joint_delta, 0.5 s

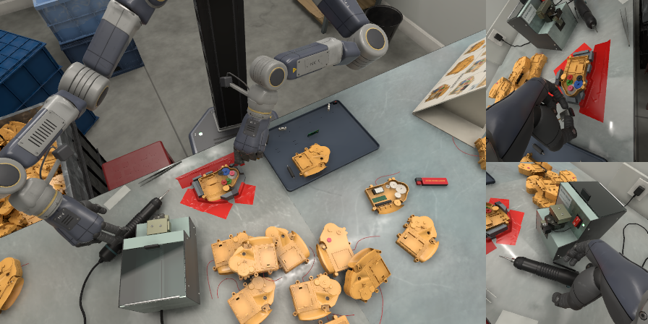R joints 49 68 -36 38 68 -93 -48, 562 -435 82, -23 20 -95, 85 51 -10, 60, tips 15 10 124, 23 84 125, 6 85 125, -10 40 66, -21 39 60. L joints 15 62 -82 94 42 -70 35, 460 -72 44, -4 4 -100, -75 66 5, 6, tips 18 -32 107, 18 -61 109, 6 -45 62, -11 -42 56, -22 -41 51. Torso joints 490. Base. Camera 883 -178 738, -50 11 -86, 28 96 -4

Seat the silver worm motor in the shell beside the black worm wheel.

R500499500501500500500501t500500500i500501500m500500500r500500500l500500500 L336506549399382396751494t500496498i501506497m500500500r500500500l501501501
